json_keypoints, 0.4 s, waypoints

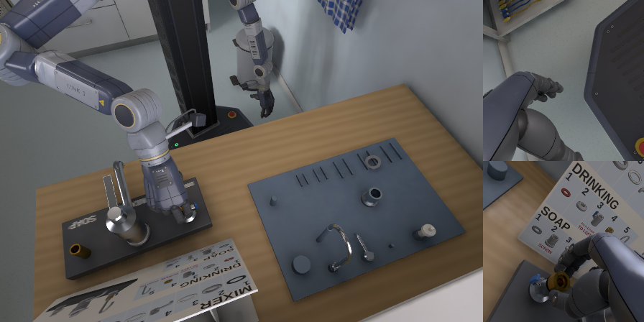R 543 -343 912, 0 0 -100, 97 -26 0, 22, tips 16 28 124, 24 66 125, 6 66 125, -10 41 60, -22 40 55. L 82 239 436, -49 0 -87, -87 0 49, 96, tips 15 12 123, 21 -106 124, 4 -106 125, -13 -107 122, -28 -104 102. Base. Camera 812 -362 1505, -41 28 -86, 57 82 0
{"right": {"points": [543.3, -343.4, 1031.9, 522.6, -337.9, 911.9, 563.6, -348.8, 911.8], "thumb": [15.5, 28.3, 124.1], "index": [23.5, 65.5, 125.3], "middle": [6.3, 66.0, 125.0], "ring": [-10.2, 41.1, 60.5], "little": [-21.6, 40.3, 55.0]}, "left": {"points": [140.7, 239.2, 540.3, 31.6, 239.4, 463.8, 132.9, 239.4, 407.2], "thumb": [15.0, 12.0, 123.1], "index": [21.1, -105.7, 124.2], "middle": [4.0, -106.2, 125.3], "ring": [-12.6, -106.9, 121.5], "little": [-28.2, -104.4, 102.2]}, "base": [0.0, 0.0, 0.000]}

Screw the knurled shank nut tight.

{"right": {"points": [545.0, -344.1, 1032.4, 538.4, -332.1, 912.4, 551.5, -356.2, 912.4], "thumb": [16.4, 33.6, 122.5], "index": [23.5, 62.2, 124.4], "middle": [6.4, 63.7, 124.0], "ring": [-10.0, 42.1, 57.9], "little": [-21.2, 41.5, 52.5]}, "left": {"points": [140.6, 239.2, 540.3, 31.4, 239.4, 463.8, 132.7, 239.3, 407.3]}}
